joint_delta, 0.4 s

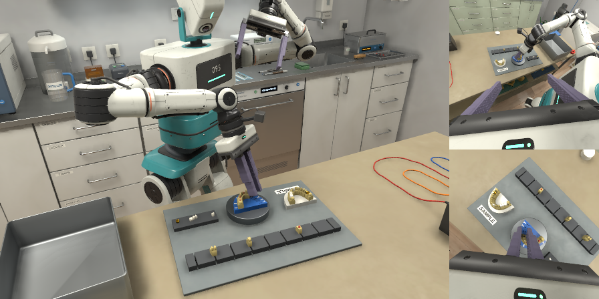R joints 116 62 -116 129 -102 72 67, 441 -251 74, 36 0 -93, 1 -100 0, 14. L joints 89 44 -29 132 -64 89 49, 280 57 347, 20 -71 -68, -79 -53 31, 128. Torso joints 355. Camera 812 -907 594, -51 72 -46, 83 56 -4

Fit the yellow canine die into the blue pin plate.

R485498495498485491505494
